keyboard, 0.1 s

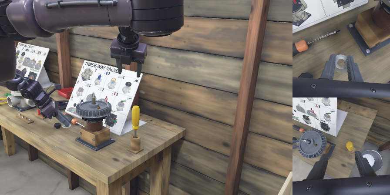R -53 227 919, -1 84 54, 98 12 -17, 56. L -345 512 1104, 60 78 19, 31 0 -95, 23. Base. Camera 1373, 1 33 94, 100 -3 0

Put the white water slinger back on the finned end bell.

L> d5 r24 w3 x23
